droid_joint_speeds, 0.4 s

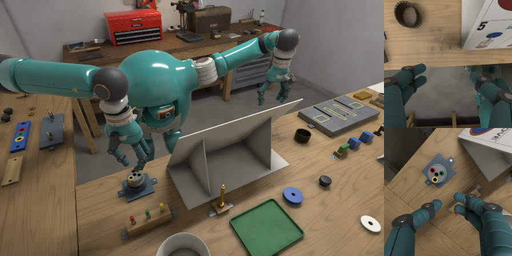R joints 150 66 -99 95 121 -91 -1, 503 -148 173, 0 0 -100, 54 84 0, 20, tips 0 -19 145, 12 18 147, -12 18 147. L joints 126 122 -72 120 -63 106 -60, 337 425 159, -1 -1 -100, 0 -100 1, 74, tips 0 46 145, 12 -45 146, -12 -45 146. Torso joints 359. Base. Camera 930 -119 603, -74 25 -62, 33 94 -1

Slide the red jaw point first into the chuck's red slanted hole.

[-0.10, -0.04, -0.01, -0.14, -0.07, 0.02, -0.11, 0.84, 0.000, 0.000, 0.000, 0.000, 0.000, 0.000, 0.000, 0.000, 0.000, 0.00, 0.01, 0.00, 0.00, 0.00, 0.00, -0.01, 0.41, 0.000, 0.000, 0.000, 0.000, 0.000, 0.000, 0.000, 0.000, 0.000, 0.000, 0.000, 0.000, 0.000]
